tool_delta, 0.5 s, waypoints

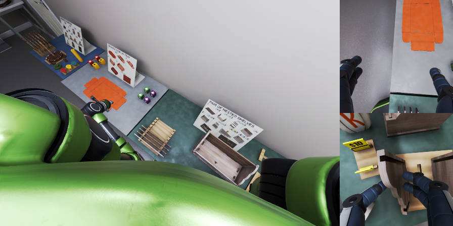R 591 904 -243, -17 93 32, 71 -10 69, 23, tips 0 -21 146, 12 19 147, -12 19 147. L -463 706 360, -49 84 25, 60 11 79, 126, tips 0 72 146, 12 -70 146, -12 -71 147. Base. Camera 1021, 0 91 42, 100 0 0

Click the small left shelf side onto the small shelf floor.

R501534499506500502495t500501500i500499500m500499500 L500500500500500500501t500500500i500500500m500499500 B500500500
